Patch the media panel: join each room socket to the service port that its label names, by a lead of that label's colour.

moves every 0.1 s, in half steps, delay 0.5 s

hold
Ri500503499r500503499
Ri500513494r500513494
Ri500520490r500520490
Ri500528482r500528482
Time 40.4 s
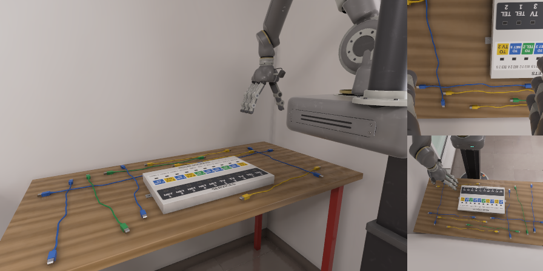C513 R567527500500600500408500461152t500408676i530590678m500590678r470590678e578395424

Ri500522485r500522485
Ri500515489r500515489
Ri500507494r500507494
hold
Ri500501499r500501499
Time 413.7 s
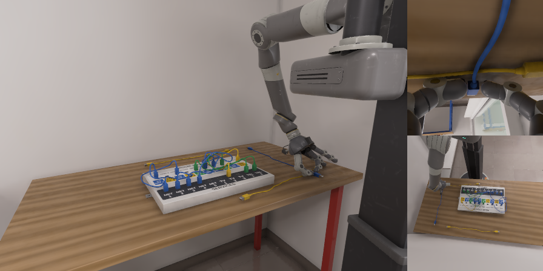C513 R621598482538582457584489553013t500479658i530625657m500516660r470625657e561456475

R500482500502502499500t500503498i500494505m500494497r500494505
R498460501504504499500t500504498i500493506m500494497r500493505
R495424504512506499500i500494505m500493497r500494505
R489396506520508497500t500505497i500492506r500494505
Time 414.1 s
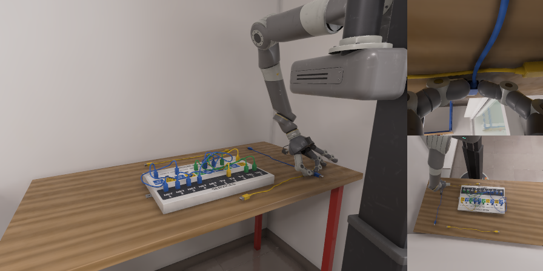C513 R621598482538582457584489553008t500482658i530625657m500513661r470624657e561456475

R471386511535510497500t500506497i500492505m500492496r500495504
R456392515545512497500i500493505m500491495r500493505
R434410519550506498500t500507496m500490494
R418432521554500500500t500508496m500489494
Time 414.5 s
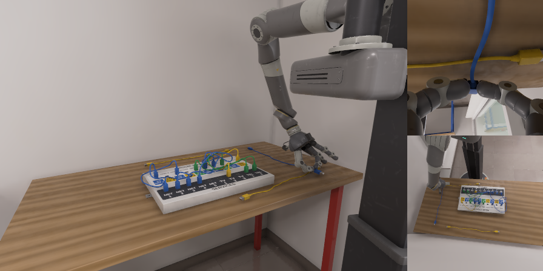C513 R620586483537584461586484549007t500481658i530617663m500512660r470617663e559446473

R404452521554494500500m500488494
R395466520554490500500t500509495i500500499m500488493
R389480518552486504500m500487493
R387488516549482506500t500509495i500501499m500486492
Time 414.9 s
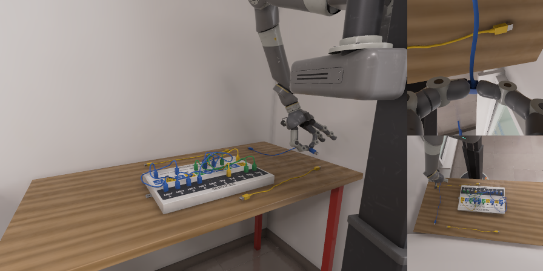C513 R611566486537592486588470537007t500481658i530610668m500512660r470611668e550419457

R389496515546480508500
R388502513544480509500t500510494i500499501m500484491r500499501
R389508508541480515500
R390512506539478519500t500512493i500498502m500483490r500498501
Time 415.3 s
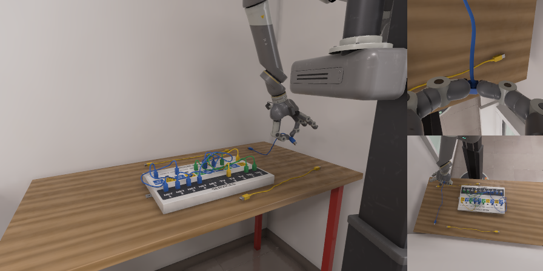C513 R585557492534589531586458527007t500482658i530609668m500512661r470610668e536409435

R395518506537476520500
R398524503534476522500t500513493i500498502m500481489r500498501
R400532499531474525500e458582487
R409542498527474527500t500513492i500499500m500480487r500498501e457598489
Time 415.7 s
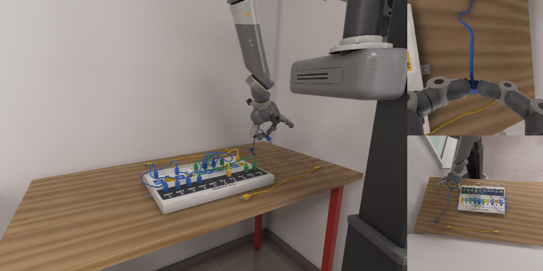C513 R560557495520576561586457526007t500482659i530609669m500512661r470609669e526412422

R426552498520474527500t500514491m500479486r500497502
R445560496513478525500
R470556497509484518500i500497502m500478485r500497502
R489544498503490510500
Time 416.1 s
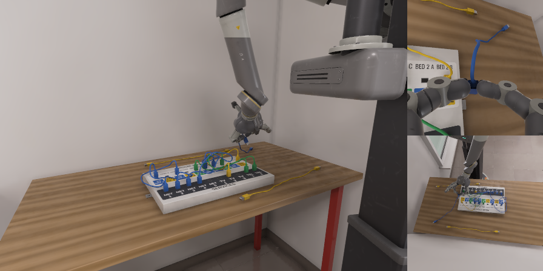C513 R541561496499562578588463531007t500482659i530607670m500512661r470607670e518425417

R497524500501494504500t500515490i500495503m500476484r500497501
Rt500514492i500495503m500479487r500496502
R503504500t500510494i500495503m500484491r500494503
Ri500495502r500494503
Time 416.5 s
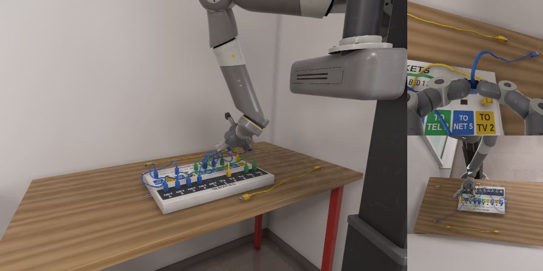C513 R527572495476550583588474541007t500482659i530606671m500512661r470604672e512444419

Ri500497501r500495502
Ri500498501
Ri500516491r500515492
Ri500516490r500517491
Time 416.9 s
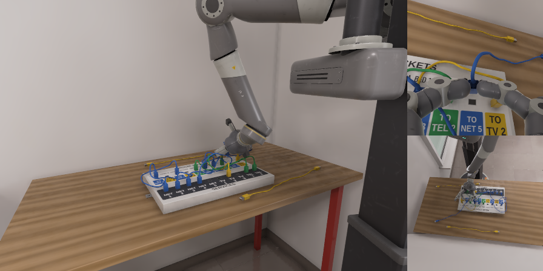C513 R527574495474550583587475542007t500482659i530601674m500512661r470600674e512449420

Ri500516490r500516490
Ri500515488r500516489
Ri500513489r500515488
Ri500510491r500512490
hold
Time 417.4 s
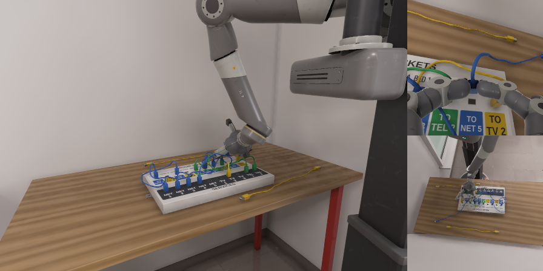C513 R527574495474550583587475542007t500482659i530608670m500512661r470606671e512449420

Ri500502499r500506495
hold
hold
R506510498492502496500
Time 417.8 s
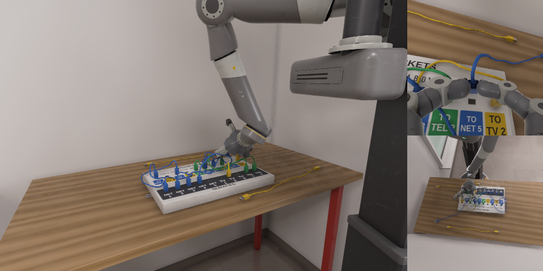C513 R527574495474550583587475542007t500482659i530622659m500512661r470622660e512449420

R512520496485504494500
R512520499489504496500
R506518501
R501514502
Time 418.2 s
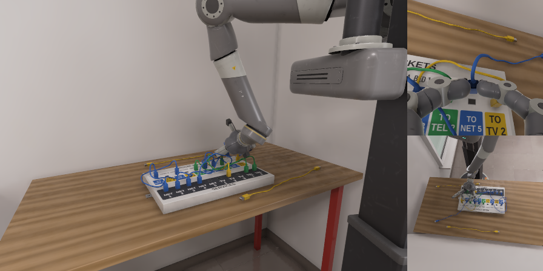C513 R527574495474550583587475542007t500482659i530626656m500512661r470626655e512449420

R501510502
hold
hold
hold
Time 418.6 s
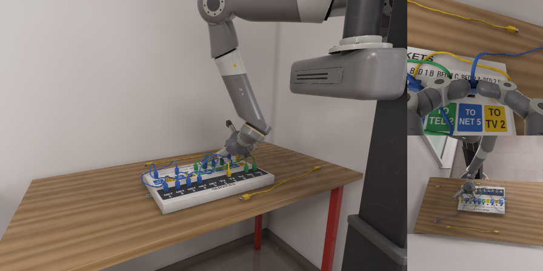C513 R529579495477556580587475542007t500482659i530626656m500512661r470627655e513448423

R499502498
R498504497
R498504497
R499504498498500501500
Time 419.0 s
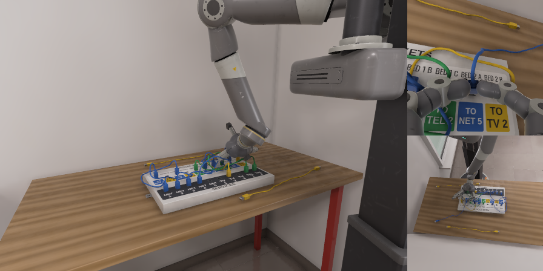C513 R529580495478556580587475542007t500482659i530626656m500512661r470627655e513449423

R505502504490500510500e513490528
R509502508483500520500
R512502509481498524500
R512506506481498521500
R508504504488500511500
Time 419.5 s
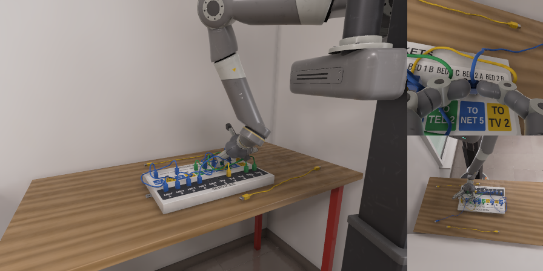C513 R529581495477557579588477542007t500482659i530626656m500512661r470627655e513450423

R502502503495500504500
hold
hold
R500506503500500503500
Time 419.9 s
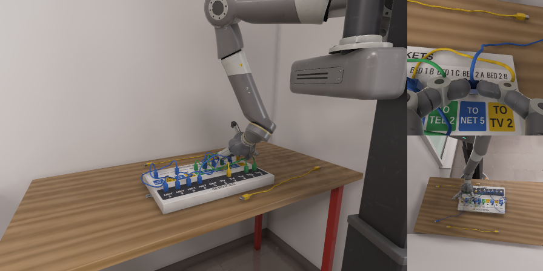C513 R531581496468562572590495544007t500482659i530626656m500512661r470627655e520446436

R501508504498500504500
R499512506
R498514507e494514495
R496514505500500497500e493518490
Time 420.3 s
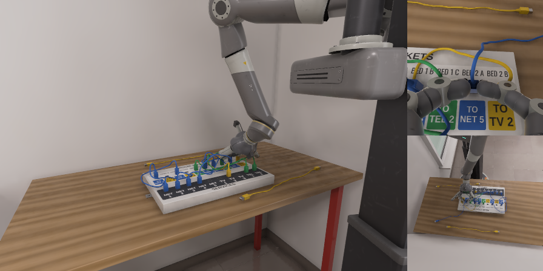C513 R531581496467563570590498544007t500482659i530626656m500512661r470627655e521445438

R496518505i500501499r500499501e496514498
R496522505
R498522507502500499500
R495522506504500495500
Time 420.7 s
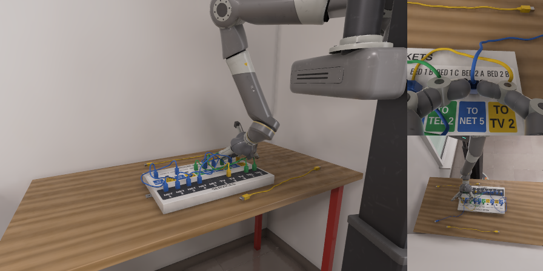C513 R531582497466563570590500544007t500482659i530626656m500512662r470627655e522446439

R492518506503500490500
R493516508501500494500
R496518508500502500500
R496518508501502502500
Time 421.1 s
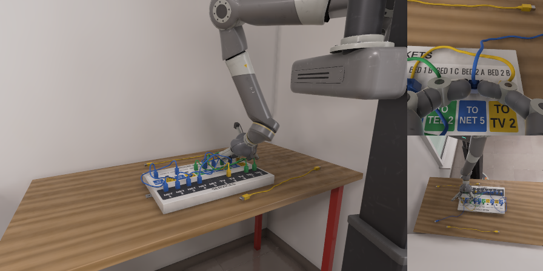C513 R531584497466563570590499544007t500482658i530626656m500513661r470626655e521448439

hold
hold
R498510504t500499500i500498501m500504498r500498502
R500502500t500492501m500510498
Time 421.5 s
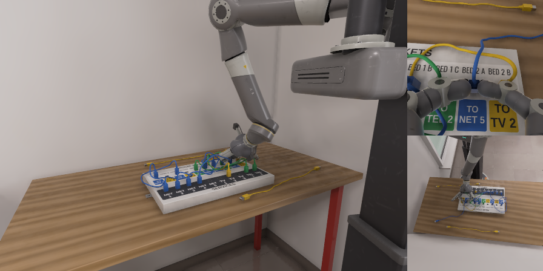C513 R531584497466563570589498545007t500483658i530626655m500513662r470626655e521448439

R500500500t500491502i500499501m500512498r500498502
R500500500t500490501
Rt500492501m500502500
R500500500t500494501
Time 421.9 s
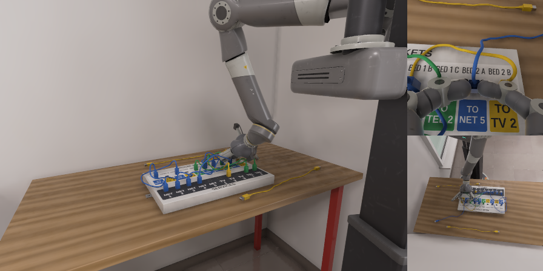C513 R531584497466563570589498545007t500483658i530626656m500513661r470626656e521448439

R500494497m500498501
R502490493m500498501
Rt500500501e496498491
R502498499t500503500r500500499
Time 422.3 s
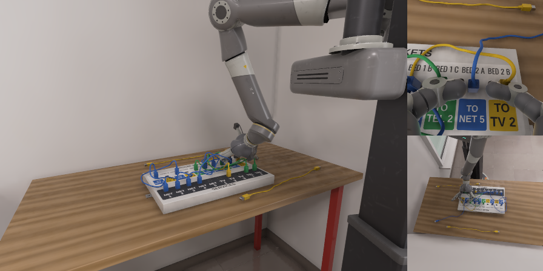C513 R531584496466563570589498545025t500476657i530625656m500524659r470624657e521448439

Rt500504500
Rr500501499
hold
hold
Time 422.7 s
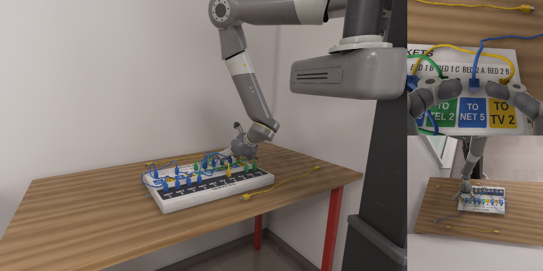C513 R531583495467563570590498544026t500472658i530625657m500522660r470624658e521447438

R502498499
R502482496
R506460495500504500500
R512430509507516502500e498442474
